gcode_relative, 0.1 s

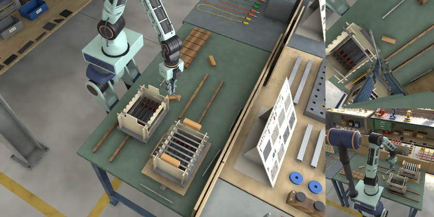R 415 -91 192, 1 0 -100, 39 92 1, 7. Base. Camera 797 -844 1231, -28 50 -82, 87 49 0

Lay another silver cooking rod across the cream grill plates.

G91 G1 X-13.6 Y-10.7 Z5.9 A0.2 B0.1 C4.2 S0.0
